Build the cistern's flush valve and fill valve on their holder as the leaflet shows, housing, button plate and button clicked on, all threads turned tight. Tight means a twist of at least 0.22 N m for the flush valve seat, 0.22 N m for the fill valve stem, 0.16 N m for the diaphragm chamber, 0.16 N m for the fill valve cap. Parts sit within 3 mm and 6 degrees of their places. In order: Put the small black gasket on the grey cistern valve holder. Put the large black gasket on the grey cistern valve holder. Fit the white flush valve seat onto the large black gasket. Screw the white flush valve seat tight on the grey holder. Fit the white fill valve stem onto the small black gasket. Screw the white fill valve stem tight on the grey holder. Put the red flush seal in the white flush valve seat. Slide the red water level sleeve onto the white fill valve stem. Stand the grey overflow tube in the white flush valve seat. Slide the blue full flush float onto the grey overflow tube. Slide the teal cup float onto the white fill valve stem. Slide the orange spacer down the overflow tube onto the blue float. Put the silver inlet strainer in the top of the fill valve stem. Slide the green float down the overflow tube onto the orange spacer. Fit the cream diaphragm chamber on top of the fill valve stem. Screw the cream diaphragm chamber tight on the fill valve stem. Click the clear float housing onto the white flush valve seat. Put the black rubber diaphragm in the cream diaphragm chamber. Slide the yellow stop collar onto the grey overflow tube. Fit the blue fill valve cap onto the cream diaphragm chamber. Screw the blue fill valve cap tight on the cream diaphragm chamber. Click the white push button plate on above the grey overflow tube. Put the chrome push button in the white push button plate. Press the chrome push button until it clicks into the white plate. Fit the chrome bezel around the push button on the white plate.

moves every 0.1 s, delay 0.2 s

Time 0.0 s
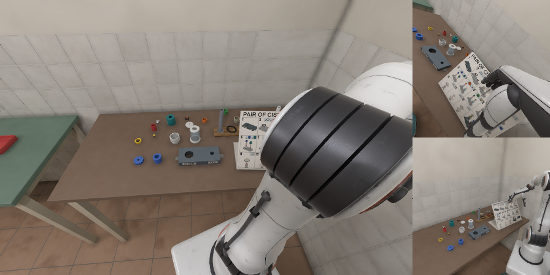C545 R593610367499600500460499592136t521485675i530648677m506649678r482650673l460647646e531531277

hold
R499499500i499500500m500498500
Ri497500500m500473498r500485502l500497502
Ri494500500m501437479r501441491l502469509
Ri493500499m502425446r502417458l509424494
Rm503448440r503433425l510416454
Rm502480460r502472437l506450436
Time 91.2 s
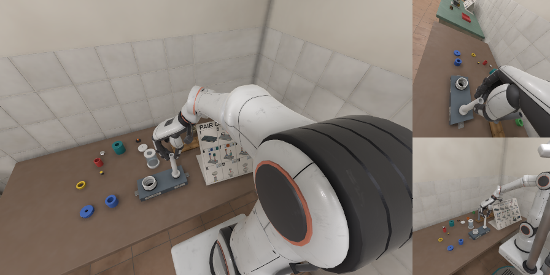C545 R464636358501600498403502526012t520549677i534581678m509582678r486561579l469559572e527531268

R500499500501522500500
R500499499502522500500
R500499499502520500500
R500499500501518500500
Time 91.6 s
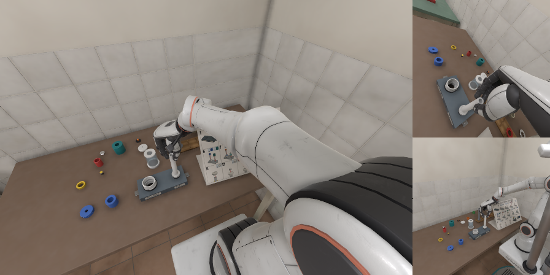C545 R464636358501600499419501559012t520549677i534582678m509582678r486561579l469559572e532533257

R500499500501517500500
R500499500501517500500
R500499500500517500500
R500499500500517499500
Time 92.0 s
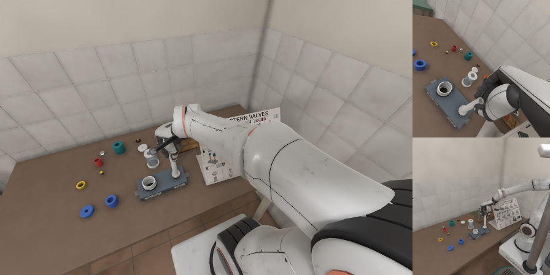C545 R464636358500600500438500579012t520549677i534582678m509583678r486561579l469559572e537534253

R500499499501518499500
R500499499501519499500
R500499500500520499500t503511497
R500499500500520499500
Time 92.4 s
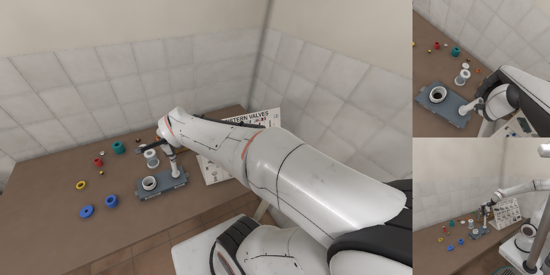C545 R464636357500600500462500592012t520549677i534582678m509583678r486561579l469559572e540535253

R500499500500520499500
R500499500500521499500
R500499500500529499500
R500499500500538500500
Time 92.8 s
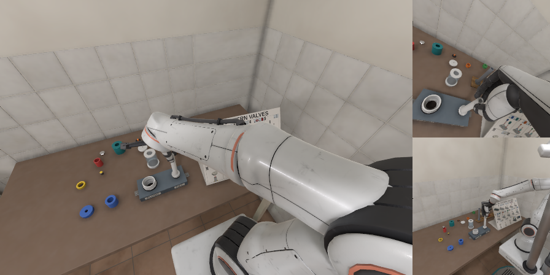C545 R464636358500600499491501600012t521549677i534582678m509583678r486561579l469559572e541534257

R500499500500545499500
R500499501499549499500
R499500501499553499500
R500500500499556499500
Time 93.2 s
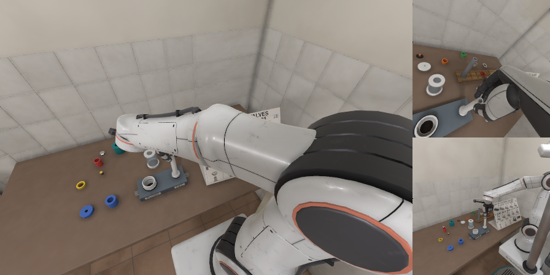C545 R464636358499600500548500588012t521549677i534582678m509583678r486561579l469559572e532532268

R500500500498557499500
R500500501498557499500
R500500501498556499500
R501500500498557500500
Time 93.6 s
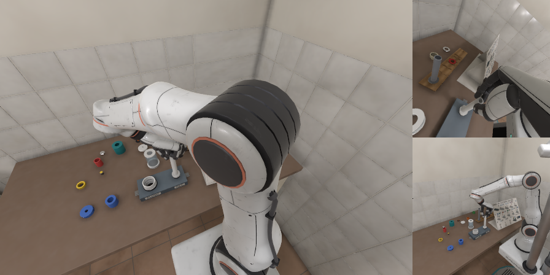C545 R464636358499600501597501523012t521549677i534582678m509583678r486561579l469559572e512533283

R501500500498557501500
R501500500499556501500
R501500500499551501500t501507498i499497499m500494497
R501500500499535501500t500501500i500499500m500499500
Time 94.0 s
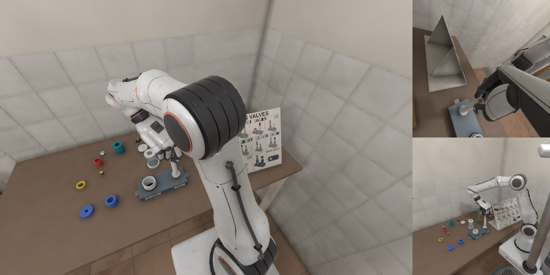C545 R464636358500600501581501442012t521549677i534582678m509583678r486561579l469559572e501539299

R501500499499512502500t500499500i500501500m500501500
R500500499499482501500t500498500i500502500m500501500
R500500499499460500500t500498500i500502500m500502500
R499499498499450500500t500498500i500503500m500503500
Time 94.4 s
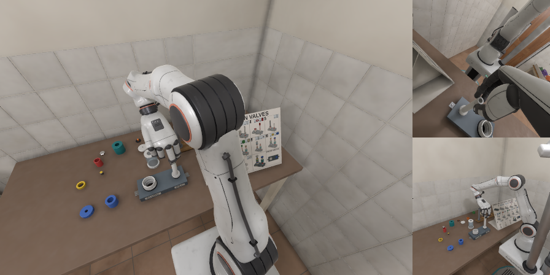C545 R464636358500600501555501416015t521548677i534583678m509584679r486561579l469559572e501541305

R500498499499448500500t500495500i500507500m500507500r500499502l500499502
R501498499500449499500r500500505l501496504
R501499498501449499500i500503500m500503500r500498505l500499506
R500498498500450500500t501500500r500495506l501499504
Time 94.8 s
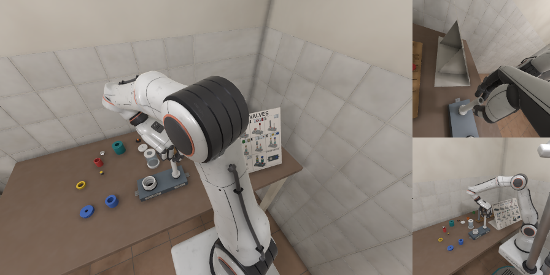C545 R464636358499600499597500475024t521544677i534589678m509590678r486561581l469558573e501538297

R501498498500449500500r500496506l500501505
R501498499501448500500r500498505l500501504
R501498498501449500500l500500502
R502498498500450500500r500500503l501500502
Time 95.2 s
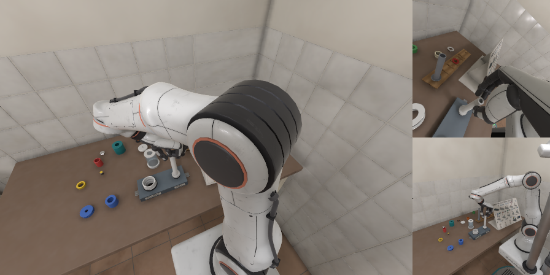C545 R464636358500600499587500549027t521543677i534591678m509591678r486556589l469557580e512533283

R502498498500450500500t500505500i500495500m500495500r500501503l501498503
R502498499501452501500t500506500i500494500m500494500
R502498499501457502500t500506500i499493500m500494500
R502498499501473501500t500506499i499493499m500494499
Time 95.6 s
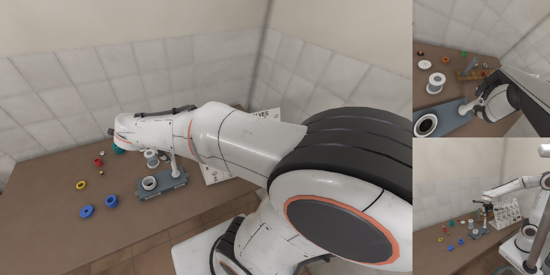C545 R464636358502600499530501595021t522545677i534588679m509588679r486557593l470556584e531531269

R501498500502490501500t499500499i500493499m500499499
Rt499503499i500498499m500498499
Rt500508498i499498499m500497498r500500498l501500498
R501499500500503501500t501512497i499498499m500495498r500500496l501501496
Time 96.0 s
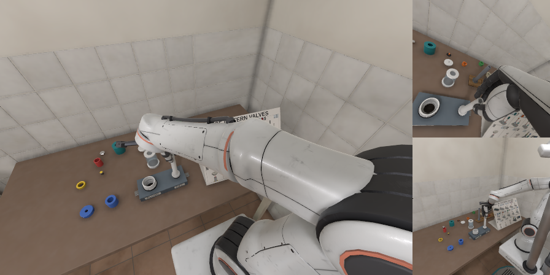C545 R464636358501600500496500600014t522548677i534581678m509585678r486557593l469556584e539533260

R501499500499517500500t501512497i499496499m500494498r500500496
R501500500499535500500r500500496l501501496
R501500501500545500500t500510497r500500496l501501497
R501500501500551499500i499495498r500501496l501501497
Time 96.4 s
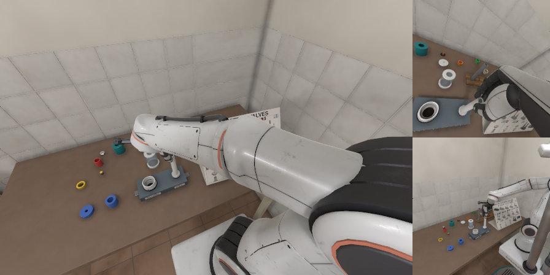C545 R464636358500600500514500599012t522550677i534582678m509585678r486557589l470557581e538533261

R501500501499554499500r500501496l500501497
R501500501499555499500
R501500500499557499500i499496499r499501496l500501497
R501501500499557499500
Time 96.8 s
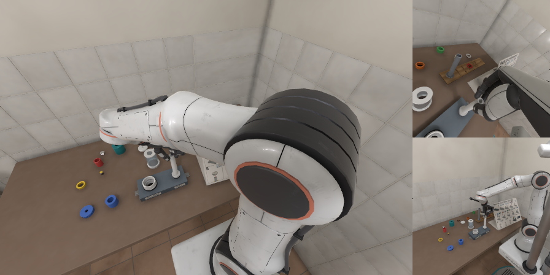C545 R464636358499600501579500561012t522549677i534581678m509584678r486558584l470558576e522531276

R502501500498558500500t501511497r499501497l500501497
R502501500498557500500
R502501500498557500500r500502499
R502501499499558501500
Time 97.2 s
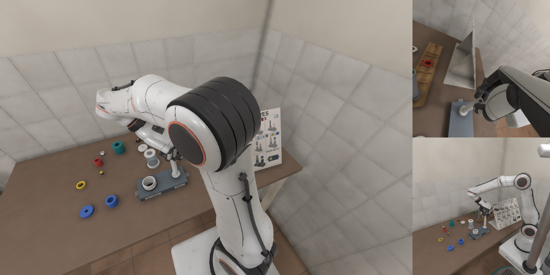C545 R464636358500600501598500480012t521550677i534581678m509584678r486558581l469559573e504536292

R502500499499551501500t501506498i499498499m500496498
R501500499499533501500t500501500i500499500m500499500r500499500
R501500499499510502500t500499500i500501500m500501500
R501500498499479502500t500499500i500502500m500502500
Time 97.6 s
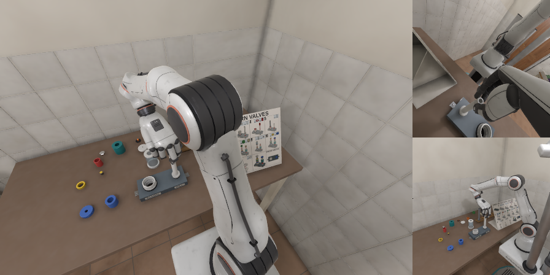C545 R464636358501600500555500417012t521549677i534582678m509584678r486560580l469559572e500541304

R500500498499457501500t500498500i500502500m500502500
R499500498500449500500t500498500i500503500m500503500
R500499499500448500500t499495500i500507500m500505500r500499503l501498503
R501498499500449499500t500496500i500507500m500503500r500499506l501496504
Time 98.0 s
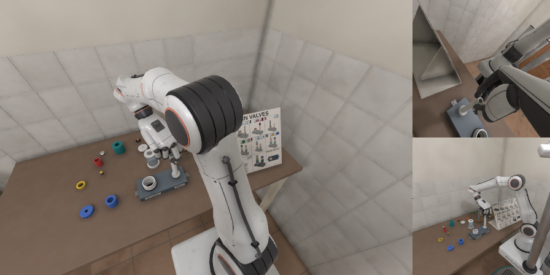C545 R464636358499600499581500442017t522547677i534584678m509587678r486559580l469559572e500540302

R501498499501450499500i500504500r500499505l501498507
R500498499501449500500r500499508l500499505
R501498499500448500500
R501498499500449500500r500500506l500500502
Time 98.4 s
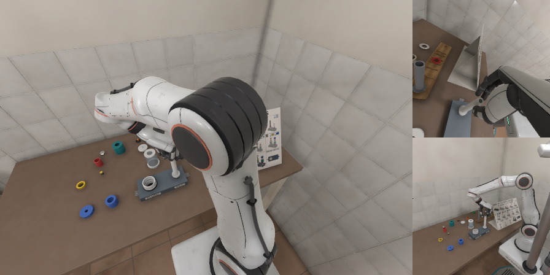C545 R464636358500600499599500514027t522543677i534591678m509590678r486557586l470556578e505535290

R501498498501450500500l501500502
R502498498501449501500l501500502
R502498498501449501500t500506500i500495500m500494500l501499503
R502499499501453501500
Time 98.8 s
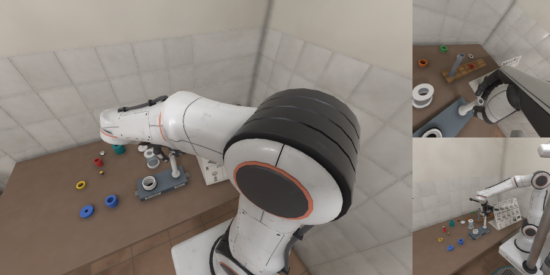C545 R464636358501600499561500579027t522543677i534591678m509590678r486557593l470556582e521531276

R501499499501458501500t500506500i500494500m500494500l500500502
R501498500501474501500t500506500i500494500m500494500
Rt499500499i500494499m500499499
Rt499503499i499498500m500497499
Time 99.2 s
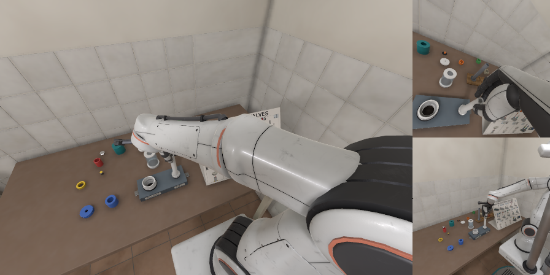C545 R464636358501600499500501600015t522548677i534585678m509584679r486557594l470555584e538533262

Rt500507498i499498499m500496498r500500499l500500499
R501499500501503501500t500510498i499498499m500495498r500500496l501500496
R501499500500518500500i499497499
R500499500500534500500r500500496l501501496
